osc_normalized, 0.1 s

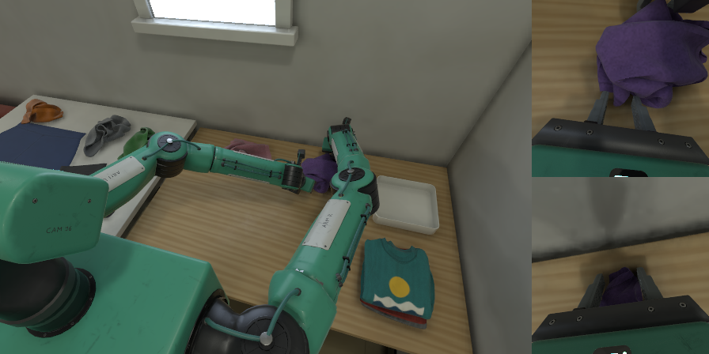R 884 -296 18, 42 0 -91, 0 -100 0, 55. L 700 -201 21, 55 -15 -82, -26 -97 0, 39. Base. Camera 35 -288 871, 60 22 -77, 28 -96 -5

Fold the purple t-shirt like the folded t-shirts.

[0.003, -0.003, -0.008, 0.000, 0.000, 0.000, 0.00, 0.000, 0.000, 0.000, 0.000, 0.000, 0.000, 0.29, 0.000, 0.000, 0.000]
